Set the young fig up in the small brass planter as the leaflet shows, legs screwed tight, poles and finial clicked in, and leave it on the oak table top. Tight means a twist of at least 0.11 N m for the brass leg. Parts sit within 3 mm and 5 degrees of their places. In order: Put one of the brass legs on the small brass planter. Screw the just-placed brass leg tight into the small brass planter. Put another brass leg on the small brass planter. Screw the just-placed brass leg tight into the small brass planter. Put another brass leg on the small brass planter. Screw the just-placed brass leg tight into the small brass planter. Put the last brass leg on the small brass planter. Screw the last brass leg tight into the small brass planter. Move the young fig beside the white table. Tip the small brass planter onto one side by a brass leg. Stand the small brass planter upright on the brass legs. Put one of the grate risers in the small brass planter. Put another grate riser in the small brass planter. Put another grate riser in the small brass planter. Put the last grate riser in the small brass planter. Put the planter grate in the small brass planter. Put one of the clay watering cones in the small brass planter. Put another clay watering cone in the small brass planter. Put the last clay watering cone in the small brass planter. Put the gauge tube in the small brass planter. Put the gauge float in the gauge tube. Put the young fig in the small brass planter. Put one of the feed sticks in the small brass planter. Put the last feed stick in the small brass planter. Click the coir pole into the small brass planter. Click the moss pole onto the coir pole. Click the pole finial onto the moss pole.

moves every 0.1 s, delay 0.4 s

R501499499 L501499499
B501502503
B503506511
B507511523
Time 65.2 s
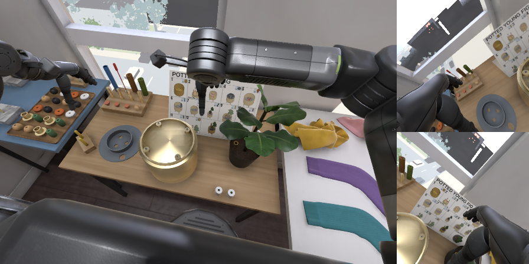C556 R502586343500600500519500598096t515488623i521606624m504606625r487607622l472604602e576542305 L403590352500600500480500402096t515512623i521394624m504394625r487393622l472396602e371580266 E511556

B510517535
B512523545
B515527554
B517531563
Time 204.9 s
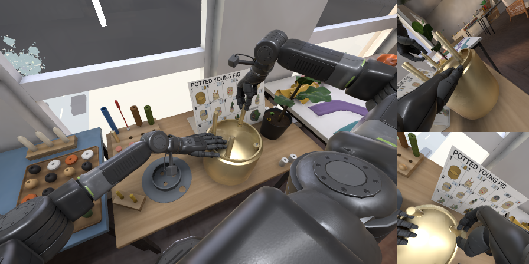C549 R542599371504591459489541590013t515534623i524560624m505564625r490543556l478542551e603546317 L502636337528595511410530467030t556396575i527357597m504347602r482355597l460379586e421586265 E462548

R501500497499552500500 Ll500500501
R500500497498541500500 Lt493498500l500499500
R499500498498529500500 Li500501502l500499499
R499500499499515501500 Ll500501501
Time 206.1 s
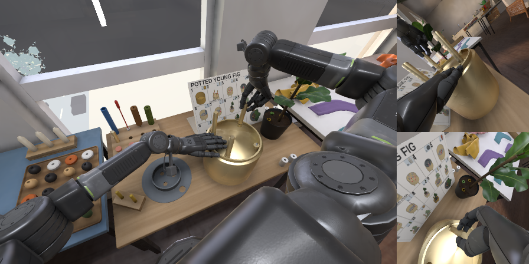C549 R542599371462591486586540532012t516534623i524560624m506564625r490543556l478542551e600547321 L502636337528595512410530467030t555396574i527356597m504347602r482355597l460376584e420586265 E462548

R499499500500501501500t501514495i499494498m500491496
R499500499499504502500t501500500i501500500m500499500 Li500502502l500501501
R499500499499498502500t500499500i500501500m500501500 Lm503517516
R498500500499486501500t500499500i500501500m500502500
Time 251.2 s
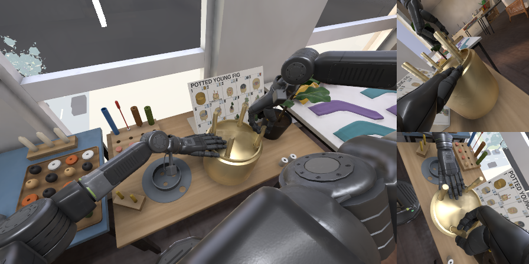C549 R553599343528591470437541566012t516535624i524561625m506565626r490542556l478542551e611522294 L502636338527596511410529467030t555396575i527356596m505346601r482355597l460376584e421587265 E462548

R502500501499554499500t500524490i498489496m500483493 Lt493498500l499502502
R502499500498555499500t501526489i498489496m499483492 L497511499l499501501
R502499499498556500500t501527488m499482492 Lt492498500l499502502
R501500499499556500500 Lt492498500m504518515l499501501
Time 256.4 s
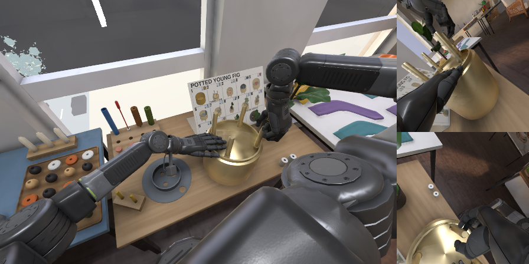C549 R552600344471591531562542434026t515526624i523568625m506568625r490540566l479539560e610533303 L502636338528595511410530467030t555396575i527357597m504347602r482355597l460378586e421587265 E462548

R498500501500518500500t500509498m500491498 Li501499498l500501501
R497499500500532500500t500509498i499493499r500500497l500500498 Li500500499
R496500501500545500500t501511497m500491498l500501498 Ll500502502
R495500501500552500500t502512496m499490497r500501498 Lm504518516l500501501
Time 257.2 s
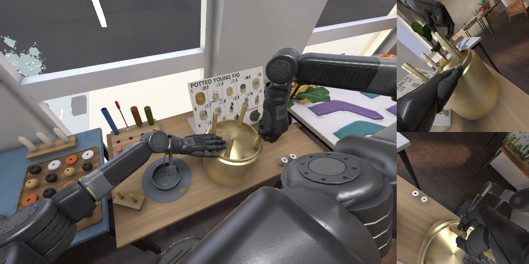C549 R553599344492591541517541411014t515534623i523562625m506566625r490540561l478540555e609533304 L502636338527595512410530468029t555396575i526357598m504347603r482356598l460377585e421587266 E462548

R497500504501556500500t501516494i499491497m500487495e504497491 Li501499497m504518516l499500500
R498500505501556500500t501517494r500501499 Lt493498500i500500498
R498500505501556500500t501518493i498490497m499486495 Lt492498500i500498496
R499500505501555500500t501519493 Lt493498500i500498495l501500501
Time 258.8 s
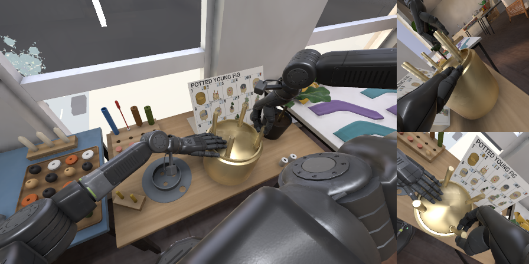C549 R553599343506591459486541590012t516535623i523561625m505564625r490543557l478542552e610518293 L502636338528596511410530467030t556396574i527356596m505346601r483355597l461377585e422587265 E462548

R501500499499555500500 Lt494498500i500501501
R500500499499549500500 Lt496499500r500501501l500500501
R499500500499537501500t502528487i497488495m499483492 Lt494498500
R499500500499523501500 Lt494499500i500501501l500500499
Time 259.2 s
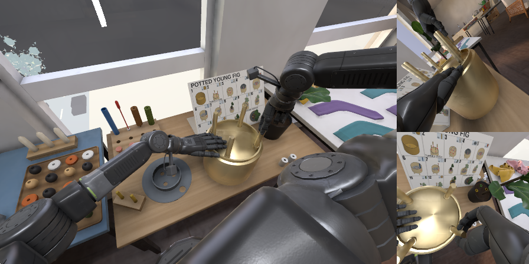C549 R553600343475591467554541574012t516535624i525560625m506565626r490543556l478542551e609517294 L502636338528596511410530467030t556396575i527356596m505346602r482355597l460378585e421587265 E462548

R499500501499510501500t503527488i497489496 Ll500501501
Lt494498500r500500501
R498500501499500501500 Lt495498500m502519517r500499500l500502502
Lt493497500l499501501
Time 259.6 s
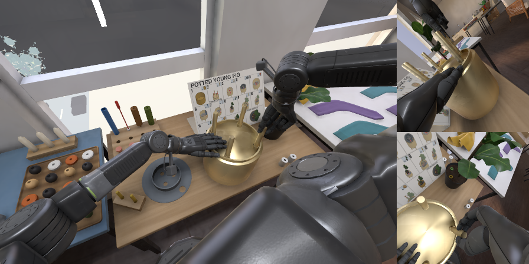C549 R553600343462591485584541534012t515534624i524559625m506565626r490543556l478542551e607517297 L502636338528595511410530467030t556396574i527357597m505347602r482356598l460376584e421587265 E462548

Rt502520492i498492497m500488495 Lt493498500r500499498l499502501
R499500500500503501500t500506498i499498499m500496499 Lt494498500m503519516l499501500
Rt500499500i500501500m500501500 Ll499501501
R498500501499492501500t500499500i500501500m500502500 L496511499t494498500r500499499l499501500
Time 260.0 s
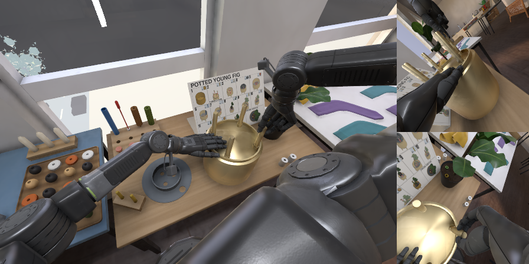C549 R553600343462591485585541532012t515534624i524560625m506565626r490543556l478542551e607517297 L502636338527595512410530467030t556396575i527357597m504347603r482355598l461377585e421587265 E462548

R498500502499477501500t500499500i500502500m500503500 Li500499500m503518515r500499498l500501501
R498500502500462500500t500498500i500502500m500503500 Ll499501499
R497500502500451500500t500495500i500505500m500504500r500499502l500499501 Lt494497499r500498497l500502500
R496499502500446500500t500494500i500505500m500501500e505503492 Li500499499m503517515r500499498l499501499
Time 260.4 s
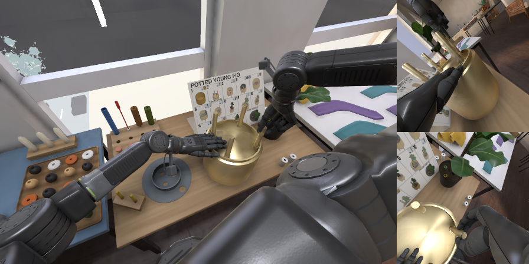C549 R553600343461591486586542531016t515532624i524561625m506565626r490543556l478542551e607517297 L502636338527595512410530468029t555396575i527357597m504347603r482356599l460377585e421587265 E462548

R497499502500445500500t500496500r500498506l501498505e505505493 Li500499498r500499498l499499497
R497499501500445500500r500499504l501499504 Lt495498500r500499498l500499499
R496499500500445500500m500499500 Li500501500r500500498
R496500500500445500500r500500502l500500502 Lt494498500i500501501r500499498l501501502
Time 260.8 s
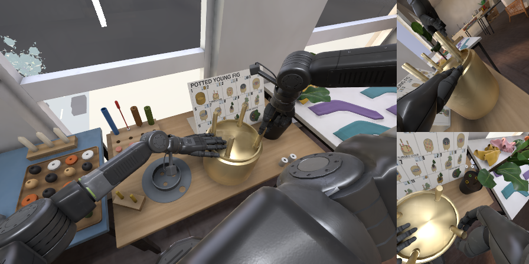C549 R552600343478591464547542577025t515528624i524566625m506569626r490542558l478541552e608517294 L502636338527596511410529468030t556396574i527356596m504347602r482356598l460378586e421587265 E462548

R497500500500445500500 L497510499i500500499r500500497
R497500500500446500500r500500502l500500502 Lr499500497
R497499499501445500500r500500502e503514504 Li500501500
R497499498500445500500l500500502 Li500499498r500501501
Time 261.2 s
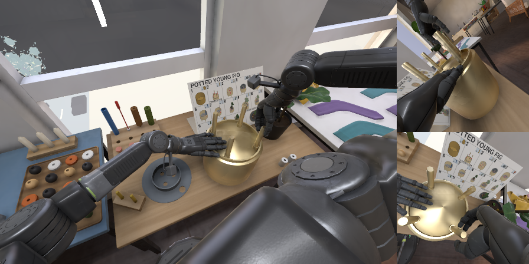C549 R553600343506590458486543589027t515526624i524568625m506568626r490541562l479540556e609518293 L502636338527596511410530467029t556396574i527356597m505346602r483355598l460377584e421587265 E462548

R498499499500445500500r500500502 L497510499i500500498r500501502l500501501
R498500499500445500500r500499501l501500501 Lt494499501i500500498r500501503
R499500498500446500500 Li500500498r500500501
R500500498500445500500 Li500500498m502519516l500501501
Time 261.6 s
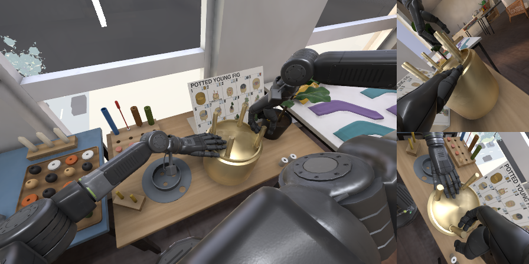C549 R553600343534591476427542553027t515526624i524568625m506568626r490541564l478539558e610522294 L502636337528596511410530467029t556396574i527357597m505346602r482356596l460377585e421587265 E462548

R500499499500445500500 Li500498496r500501501
R500500499500445500500 Lt493498500i500498495l500501502
R500500499500445499500 Lt492498500i500498495m502518517r501501502
R500500499500445499500 Li501497494m502519517l500500501
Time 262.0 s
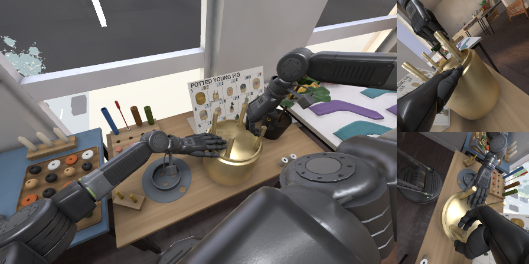C549 R553600343540591511412542477027t515526624i524568625m506568626r490540566l479539559e611528299 L502636337528596511410530467030t556396574i527357597m505347602r482356597l460378586e421587265 E462548

R501499500499445500500 Li501496492m502519517r501500501l500499500
R501499501499445500500e499507505 Lt494498500i501497495l500499499
R501500501500445499500 Li500499499r500499499l500501501
R501500501500445499500
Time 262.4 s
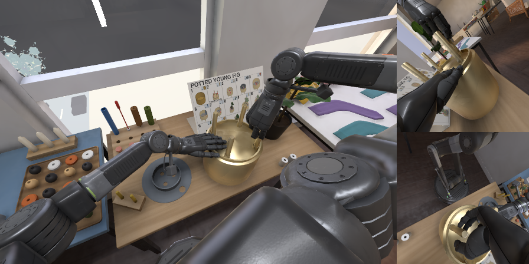C549 R553600344521590537455543422027t515526624i524568625m506568626r490540566l479539559e610531302 L502636337527596511410530467030t555396574i527356596m504347602r482355598l460377585e421587265 E462548

R501500502500447500500 Ll500501501
R501500502500458500500 Li500501500
R500500501500470499500 Li500501501
R499499501500484499500 Li500502502
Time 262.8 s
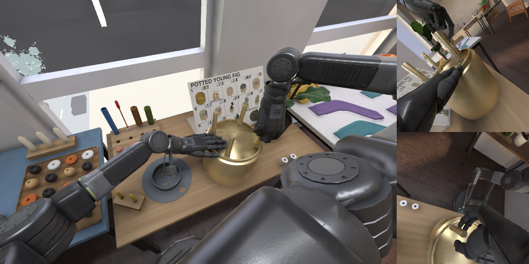C549 R553599344488591541525542413027t515526624i524568625m506568626r490540566l479539559e610533303 L502636337527596511410530467031t555396574i527354594m504346602r483354597l460376585e421587265 E462548

hold
R499500501500499500500 Lt494498501
R499500501
Rt500499501i500501501m500499500
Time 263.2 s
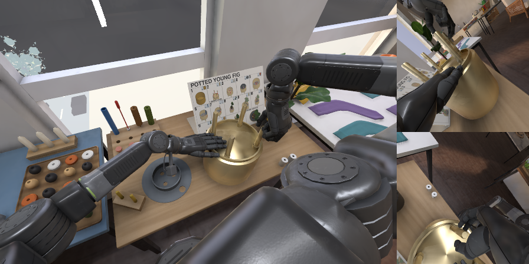C549 R553600344472591531561542433027t515526624i524568625m506568626r490540566l479539559e610532303 L502636337527596511410530467030t555396574i527355595m504346602r483354597l460376584e421587265 E462548

R499499501500499500500t500503501i500496501m500494500
R499499501500496500500t500504500i500495500m500497500 Lt495499501
R499500501500495500500t500506500i500493500m500500499 Ll500501501
Rt500505500i500493500
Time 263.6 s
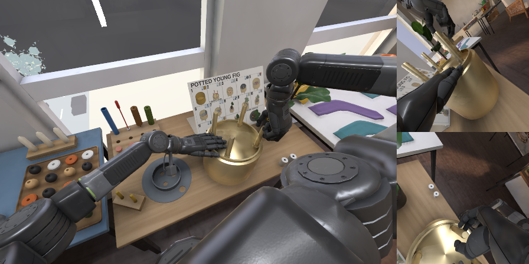C549 R553600344471591531562542434027t515526624i524568625m506568626r490540566l479539559e610532302 L502636337527596511410530467030t555396574i527356596m504346602r483354597l460376584e421587265 E462548

R498500501500507500500t500504500i500496500 Ll500501501
R497499500500519500500t500505500i499500499 Ll499501501
R497499500500533500500t500505500e498504504
R496500500499546500500t500505500
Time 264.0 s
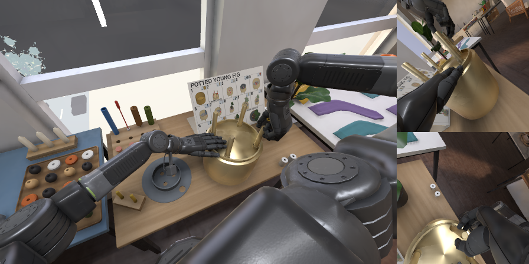C549 R553600344470591530565542437019t515530625i524563626m506567626r490540566l479539559e610532302 L502636338527596511410530467030t555396575i527356596m504346602r483354597l460377585e421587265 E462548

R496500500499555500500t500506498i499494499m500496499 Lt495498500l500501501
R495500500500557500500t502518492i498487496m500489496r500501498l500500498
R495500501501558500500t503528486i497482493m499484493r500500497
R495499502501558500500t503530485i497482493m499483493r500500497l500500497e502498495 Lt496499500
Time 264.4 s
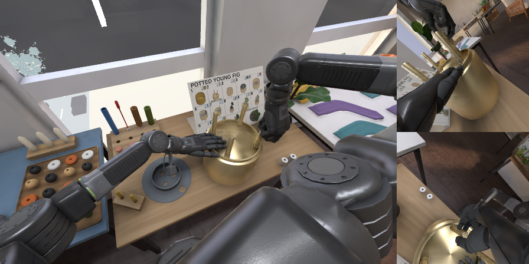C549 R553600344485591540532542415015t515536625i524563626m506569625r490540566l479539559e609533303 L502636337527596511410530467030t555396575i527356596m504346602r483354597l460377585e421587265 E462548

R495499503501558501500i497484494r500500497e502496493
R495499504501558501500r500500497l501501498e503494491 Lt495499500
R496499505501550500500i497487495m500483493r500500497l501501498
R496499505502539499500r500500497l500501498 Lt494498501m503520517
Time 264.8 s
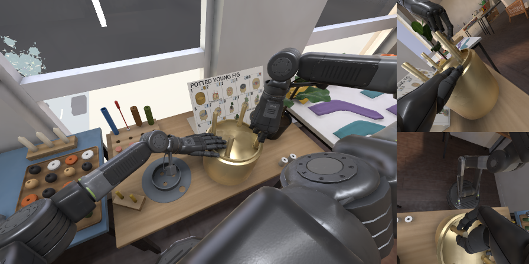C549 R553600343520591537459542419011t516538624i524559625m505568625r490540563l479540557e609532303 L502636338527596511410530467030t555396574i527356596m504346602r483354597l460378585e421587265 E462548

R497499504502525499500 L497511499
Ri496487495r499501497l500500498 Lt495498500
Lt496499500
Rl500501498 Li500501501
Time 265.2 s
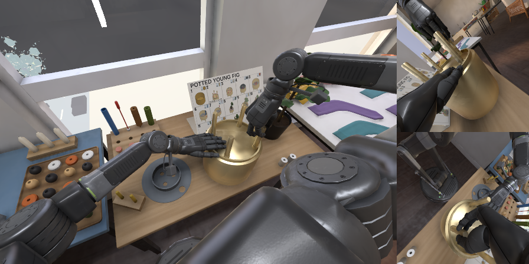C549 R553600343539591514416541466010t516538624i525558625m506568625r491540560l479541554e610530300 L502636338527596511410529467030t555396574i527356596m504346602r483354597l460378585e421587265 E462548

Lt495499500m503520517
R498499504501501499500r500502499l500501499 Ll501500500
R498499504501507499500 Lt494498501
R498499504501513499500
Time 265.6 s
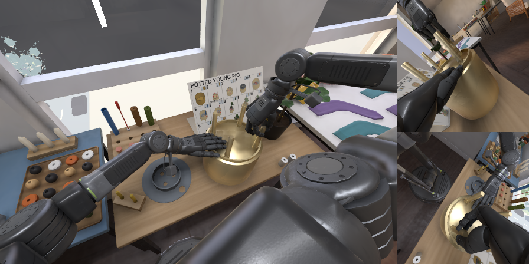C549 R553600343540591511413541474010t516538624i524558625m506568625r490541557l478541552e610529299 L502636338528595511410530467030t555396574i527356596m504346602r483354597l460377585e421588265 E462548

R498499505501516499500 Lt495498501
R498499505501517499500 Lt496499500
R498499505502517499500 Lt495498500i499501502l499500501
R498499504501516498500
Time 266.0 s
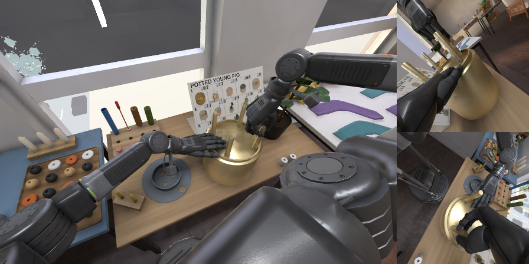C549 R553600343540591507410541483010t516538624i524558625m506568625r490543556l478542551e610529299 L502636338528595511410530467030t555396574i527356596m504346601r483354597l461377585e421587265 E462548

R498499504501516498500 Lt496499501
R498499504501517499500 Ll499501501
R499499504501517499500 Li500502502
R499499504501516498500 Lm504520517
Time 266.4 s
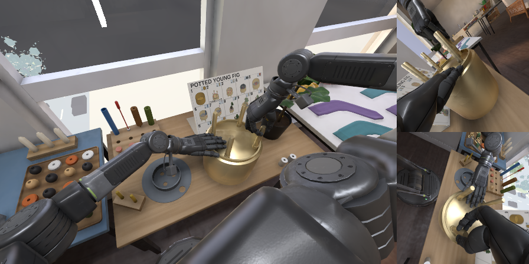C549 R553600343541591497409541505010t516537624i524558625m505568625r490543556l478542551e610527298 L502636338528596511410530467030t555396574i526356597m504346602r483354597l460376584e421587265 E462548

R499499504500516498500 Lm504520517l500502502
R499499504500517499500 Lt496498500i501500500
R500499504500517499500 Li500501500l500501501
R500499504501516498500 Lt496499499l499502501
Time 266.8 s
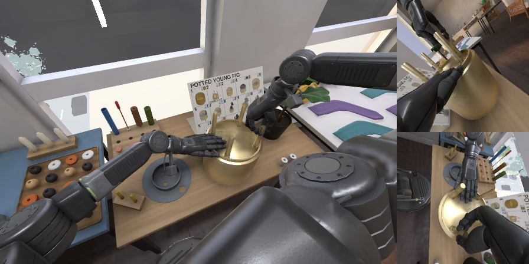C549 R553600343539591487413541527010t515537624i524558625m505567625r490543556l478542551e610525297 L502636338527596511410530467030t555396575i526357597m504347602r483354597l460376584e421587266 E462548

R500499504501517498500 Lt495498499l499501500
R500499504500517498500e501500498 L496511499m504519517l499502501
R501499504500517498500 Lt494498500i501500500l499501500
R501499504500517498500 Ll499501500
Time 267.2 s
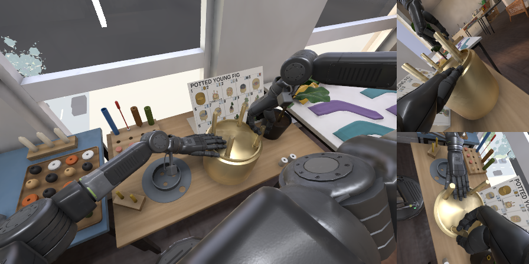C549 R553600343535591478422541547010t514537624i524558625m506568625r490543556l478542551e610523295 L502636338527596512410529467029t555396575i526357597m504347602r483354597l461377585e421587266 E462548

R501498504500517498500i498490496m499482493 Lt495498500l499500498
R501498504500517498500 Li500499500m505518516l498499497
R502499504500517498500t508530485 Ll498498496
R502499504500517498500 Lm505518516l498498495
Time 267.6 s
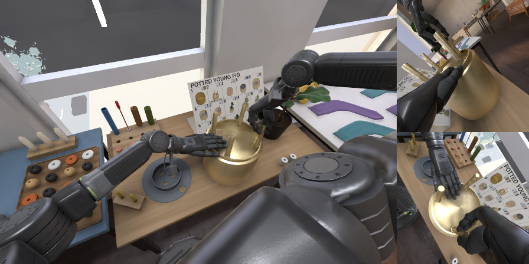C549 R552600343529591471434541563010t512537624i524556624m506568625r490543556l478542551e611523295 L502636338527596512410529467029t555396574i527357597m504347603r483354597l460377585e421587266 E462548

R502499503499517498500 Lt496499500m505518516l499499496
R502499503499516498500t510530485i498494497m499481492 Lm505518516l499498495
R503499503499512497500 Lt496499501l498498495
R502499503500508497500t512530485 Li499500500l498498494
